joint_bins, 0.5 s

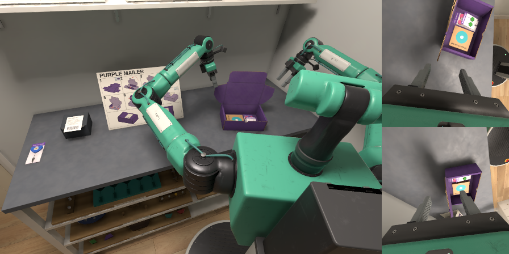R joints 107 28 -97 61 -56 87 -62, 731 -156 235, -4 41 -91, -99 -11 0, 64. L joints 89 40 -63 84 98 -99 -29, 668 213 233, 7 -34 -94, -97 -26 2, 64. Torso joints 508. Base. Camera -269 270 747, 74 4 -67, 9 -99 4

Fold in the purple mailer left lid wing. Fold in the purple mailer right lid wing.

130 128 124 129 131 126 127 148 130 118 129 105 130 125 89 147 128 128 128 128
